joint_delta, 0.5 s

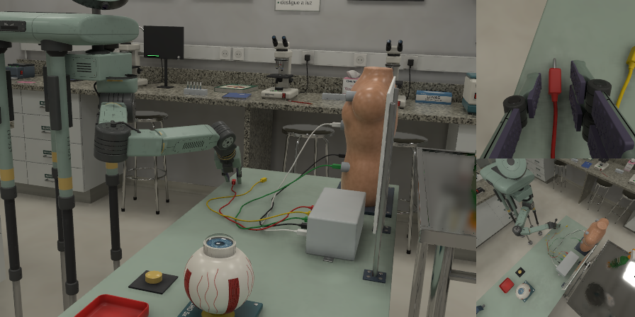R joints 67 84 -97 127 -71 55 -57, 591 146 779, -6 67 -74, 96 25 15, 29. Torso joints 601. Base. Camera 1152 -1490 1294, -31 92 -25, 95 32 3

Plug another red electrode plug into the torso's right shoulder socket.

R497497496498497498498500
